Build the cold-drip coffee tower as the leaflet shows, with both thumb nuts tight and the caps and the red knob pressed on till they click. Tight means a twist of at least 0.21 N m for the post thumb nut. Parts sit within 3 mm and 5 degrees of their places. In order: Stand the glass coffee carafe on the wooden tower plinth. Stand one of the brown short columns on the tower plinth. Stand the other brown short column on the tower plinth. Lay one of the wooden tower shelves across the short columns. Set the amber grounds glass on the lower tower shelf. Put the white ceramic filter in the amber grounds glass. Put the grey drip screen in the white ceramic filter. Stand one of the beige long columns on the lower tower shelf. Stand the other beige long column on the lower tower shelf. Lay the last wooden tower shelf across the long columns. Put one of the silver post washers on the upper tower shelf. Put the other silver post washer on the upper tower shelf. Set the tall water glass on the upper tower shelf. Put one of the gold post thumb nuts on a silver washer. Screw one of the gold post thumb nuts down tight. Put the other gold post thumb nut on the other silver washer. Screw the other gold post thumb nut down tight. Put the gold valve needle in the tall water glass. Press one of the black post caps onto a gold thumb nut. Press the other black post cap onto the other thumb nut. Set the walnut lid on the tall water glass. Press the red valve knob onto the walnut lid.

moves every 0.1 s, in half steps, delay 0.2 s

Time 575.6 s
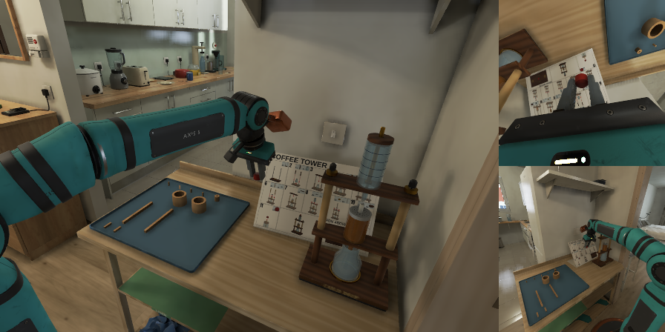C526 R513593429517594530414499550023

R593410459
R593410459
R593408459
R594408457
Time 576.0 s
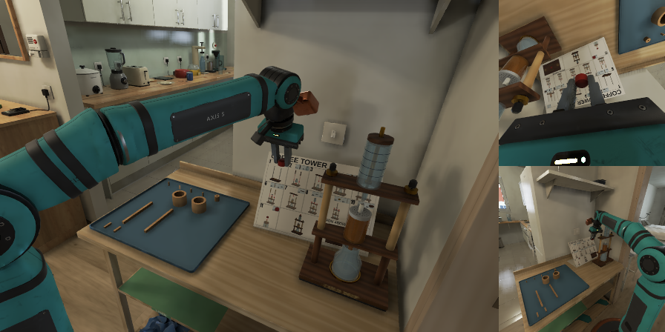C526 R529577422517594530414499550023

R594408457
R594410457
R593410459
R593412459
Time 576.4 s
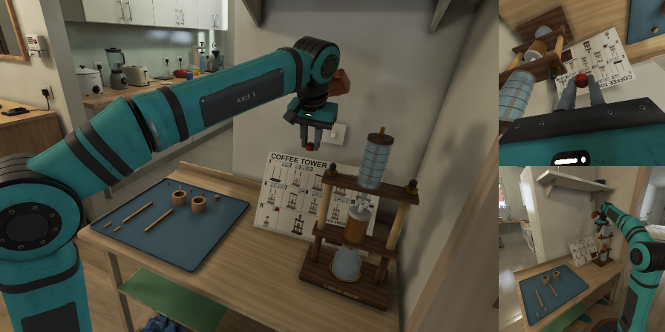C526 R546561414517594530414500550023

R596412458
R596416458
R588424461
R578440464
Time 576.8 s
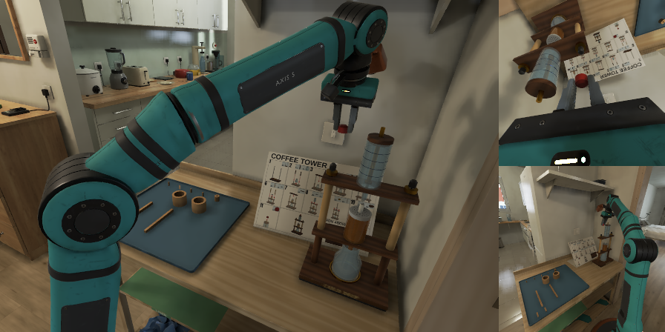C526 R563546407517594530414500550023

R562466473
R545490479500502500500
R524512488
R508522495
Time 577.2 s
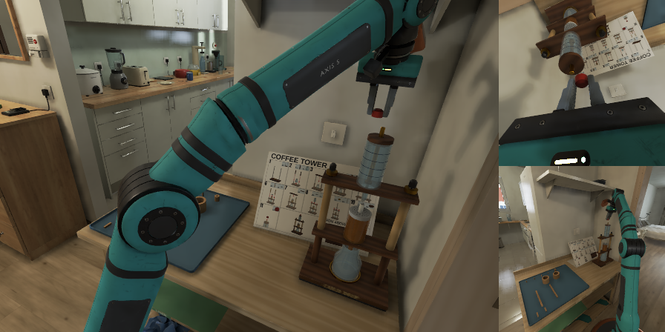C526 R577537401517594529414500551023

R499518497
hold
hold
hold
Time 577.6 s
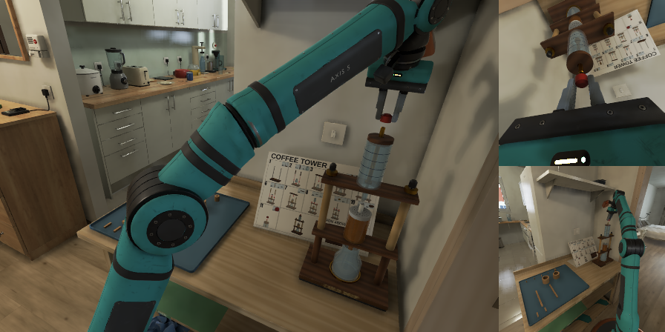C526 R579540400517594529414500551023

hold
hold
hold
R495496496
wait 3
